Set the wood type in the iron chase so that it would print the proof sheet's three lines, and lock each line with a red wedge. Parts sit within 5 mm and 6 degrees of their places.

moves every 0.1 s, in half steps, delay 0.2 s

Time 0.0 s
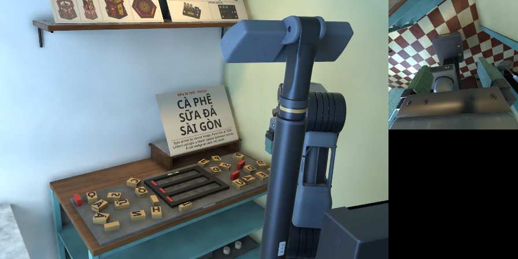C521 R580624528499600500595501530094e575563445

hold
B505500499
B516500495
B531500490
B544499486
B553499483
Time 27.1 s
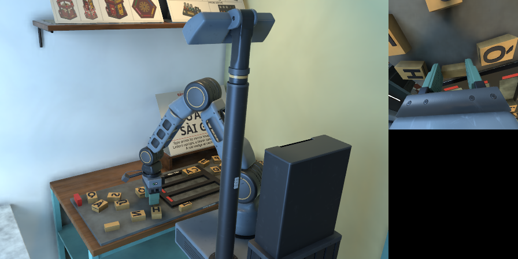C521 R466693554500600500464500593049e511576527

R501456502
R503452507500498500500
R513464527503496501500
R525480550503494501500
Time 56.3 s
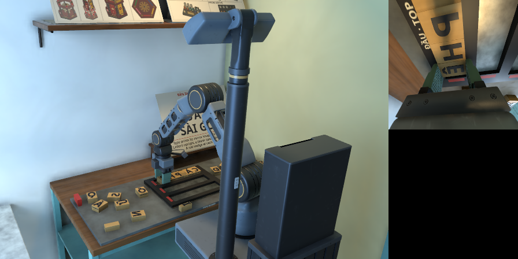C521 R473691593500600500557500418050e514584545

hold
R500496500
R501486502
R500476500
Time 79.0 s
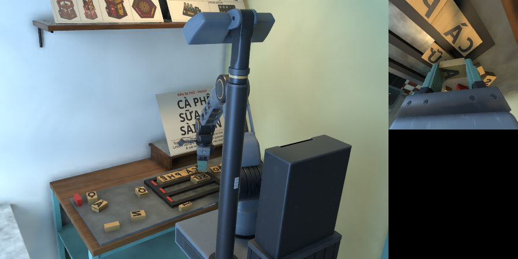C521 R511681602497600506482494598049e534573541

R457516453502448499500
R478524477500474500500
R490524491500488500500
R497518499
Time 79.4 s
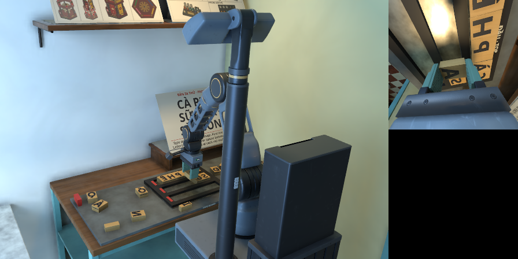C521 R502684591496600506445493583049e531572537

R500510500
hold
hold
hold
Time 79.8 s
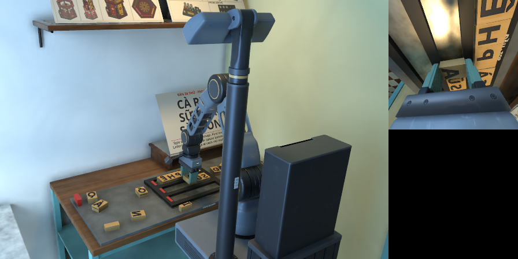C521 R501687591496600506443493582049e530573539

hold
R501500502
R503504501498502501500
R504506500498504501500
R504506500
R504506498
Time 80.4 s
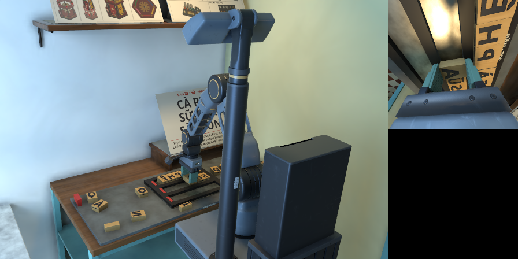C521 R502688591496600505444493582049e530573539

R502508499497500497500
R501510502493500494500
R503510503491500495500
R503510503
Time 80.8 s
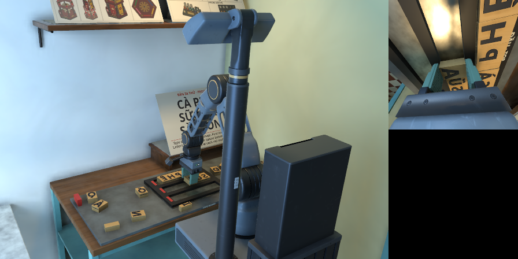C521 R502689591497600504444495583049e529574541

R503508503497500497500
hold
R503502503
hold
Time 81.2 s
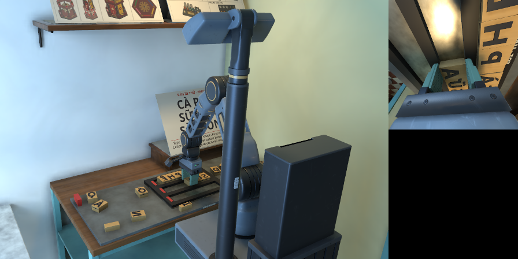C521 R502691591500600500444500583049e528576543

hold
R500500500500500500500
hold
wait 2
R503500501500500500511
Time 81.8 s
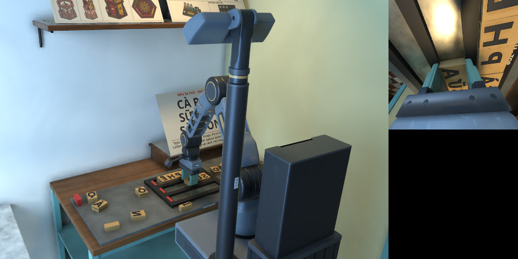C521 R502691591500600499444500583049e528576543

hold
hold
hold
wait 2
R498496501
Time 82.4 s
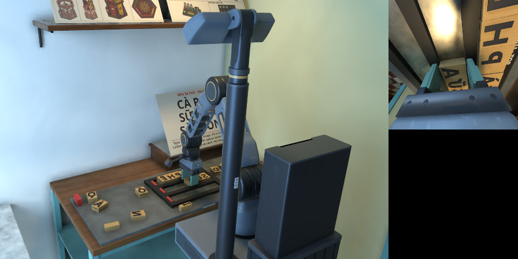C521 R503691592500600499444500583060e528576544

R498486501
R500476500
R498474494500498500500
R488476486500492500500
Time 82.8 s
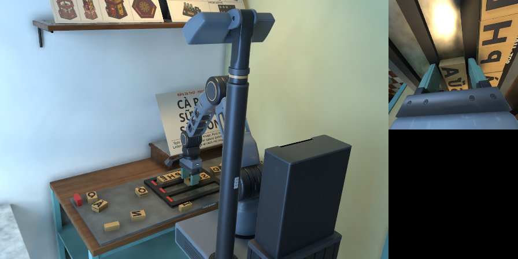C521 R502689592500600499444500583060e529575542

R467484462500480500500
R447490435500470500500
R433494415500460500500
R425494406500454500500
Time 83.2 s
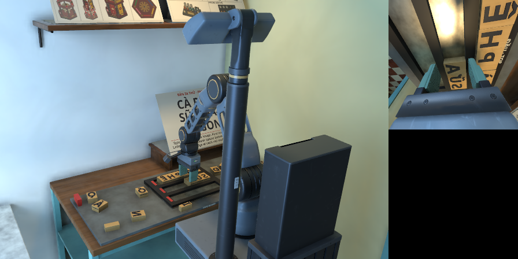C521 R499685588500600499438500579060e529573538

R421496403500452500500
R420496401498452501500
R420498399498452501500
R420498399499452503500
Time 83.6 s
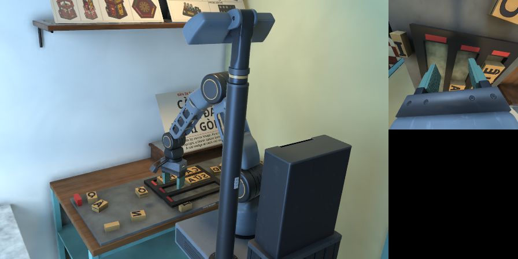C521 R484684568500600500416500555060e524570528

R419500402499452503500
R418502400500450500500
R418504400500452500500
R418504400498452501500
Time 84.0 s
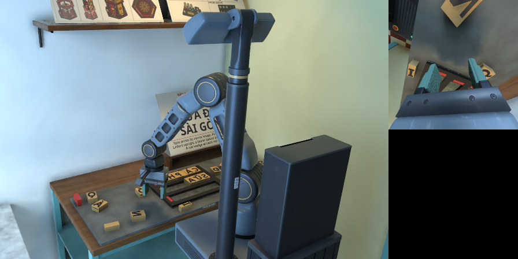C521 R464683543500600500401500517060e515571518

R418504400498452501500
R420506401498452501500
R430508414498458501500
R444508432498466501500
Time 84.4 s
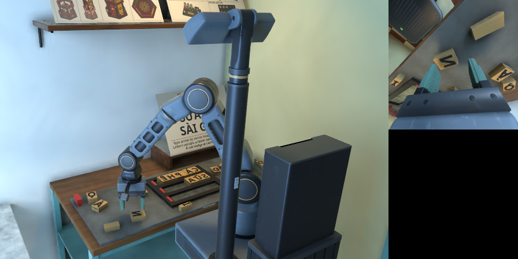C521 R447684521500600501402500481060e505575510

R464506459500480500500
R483504479500490500500
R493502494
hold
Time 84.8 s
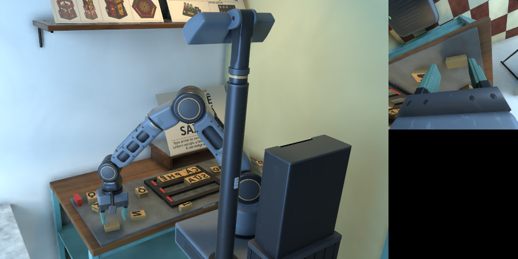C521 R437686509501600501408501461060e500579506

hold
hold
hold
R501510502
R503522501
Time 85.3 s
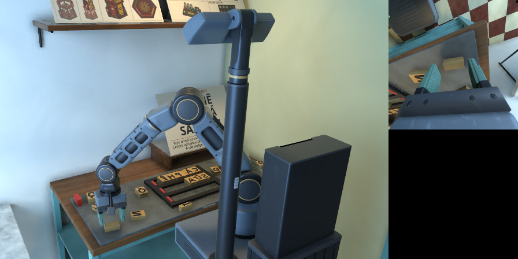C521 R436686508500600500408501460060e499579506

R503528501500498500500
R500526500
R500518500
R500510500500500500480
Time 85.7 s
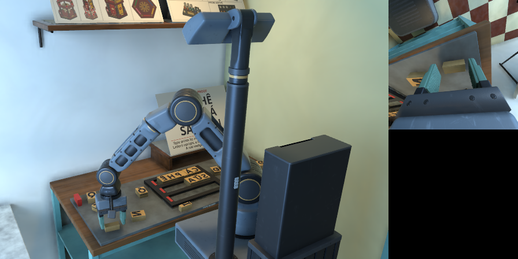C521 R437690508500600500409500459060e498581506

hold
hold
hold
R500500500
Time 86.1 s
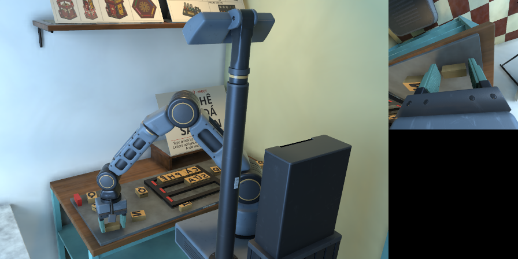C521 R437693508501600500409501459060e496582506

hold
hold
hold
R500498500
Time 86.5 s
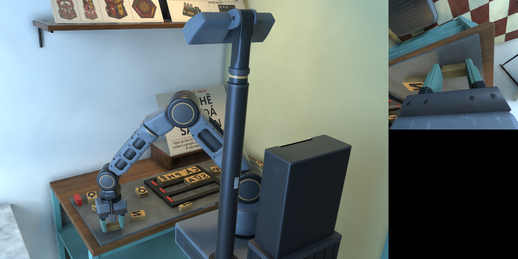C521 R437693508500600500409501459049e496582506

R500484500
R500470500
R503456501
R505452507501504502500
R519464525501514502500
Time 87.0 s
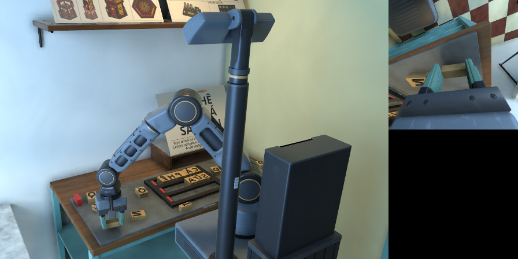C521 R437687508500600500409500459049e499579506

R533480545500524500500
R550490570500534500500
R563492585503542501500
R573494593503548501500
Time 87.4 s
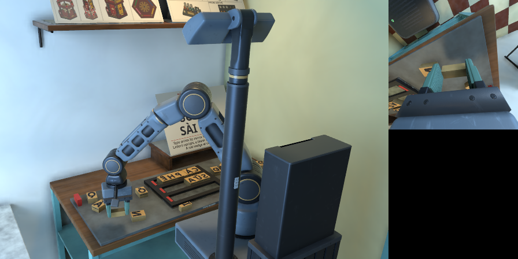C521 R443681517499600500403500475049e506575509

R573494593503548501500
R572496596503550501500
R573498598503550503500
R572500596502550504500
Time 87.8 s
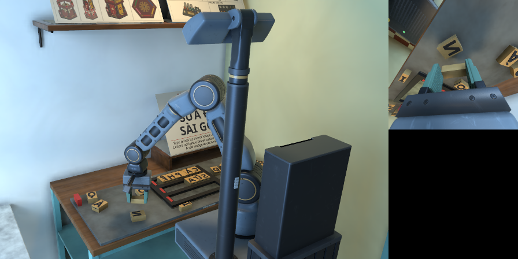C521 R459680538498600502401498512049e516570516

R574500595501550502500
R574502597501550502500
R573504598503550501500
R573506598503550501500
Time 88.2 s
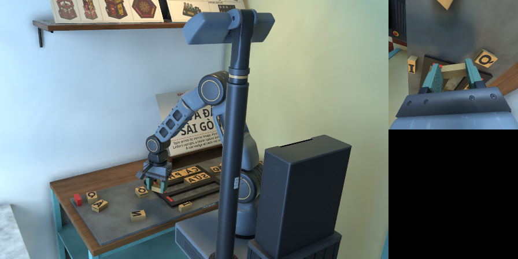C521 R473680556497600503410496543049e522569521

R570506597502548504500
R563508586502544504500
R553514571501536502500
R533520545502524499500
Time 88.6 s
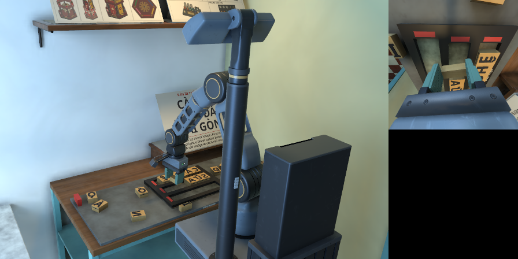C521 R488681577496600504431494572049e527570529

R515524522502512499500
R504520509
R502516504
hold
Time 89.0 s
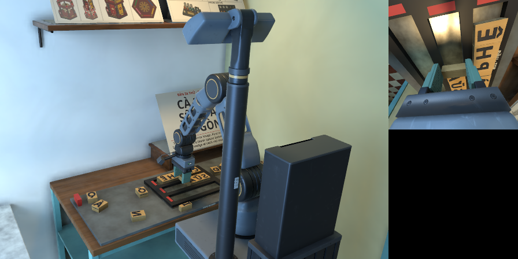C521 R494686585496600506443493582049e527572535

hold
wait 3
R500502500
R500506500499502503500
R502508499
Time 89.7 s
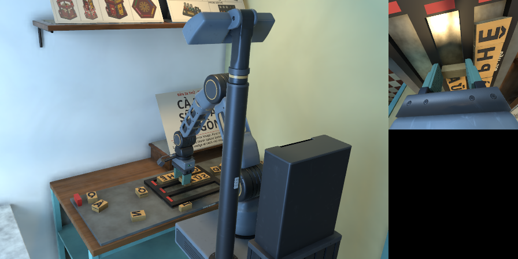C521 R494687586496600506443493582049e527573537

R504508498
R502508499499500498500
R501508502496500495500
R502510504493500494500
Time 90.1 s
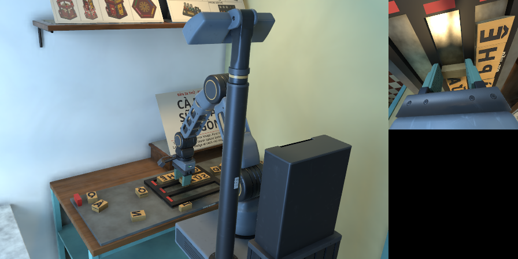C521 R495689586495600505444493582049e526574538

R503510503492500497500
R503510503495500498500
R503506503497500497500
hold
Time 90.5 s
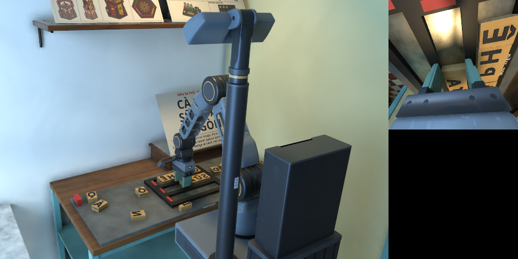C521 R495691586498600501444499583049e525576541

hold
R500500500
hold
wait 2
R500500500500500500511
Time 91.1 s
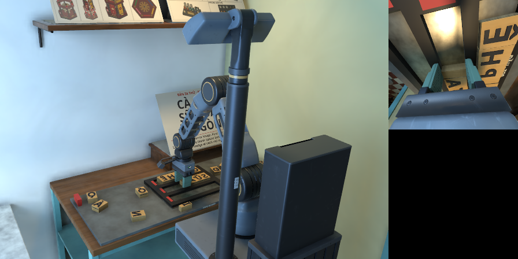C521 R495691586500600500443500582049e525576541

hold
hold
hold
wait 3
R501490502
